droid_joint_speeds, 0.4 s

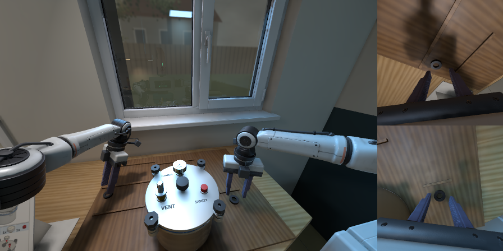R joints 97 42 -104 91 95 -80 -117, 504 -229 56, 0 0 -100, -26 -97 0, 52. L joints 92 14 -111 33 -83 103 -28, 567 302 66, -30 29 -91, -71 -71 1, 52. Torso joints 362. Base. Camera 162 -7 516, 91 -7 -41, -8 -100 0

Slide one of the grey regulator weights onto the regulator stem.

[0.00, 0.00, 0.00, 0.00, 0.00, 0.00, 0.00, 0.59, -0.06, -0.06, -0.01, -0.19, -0.02, -0.02, -0.12, 0.59, 0.000, 0.000, 0.000, 0.000]
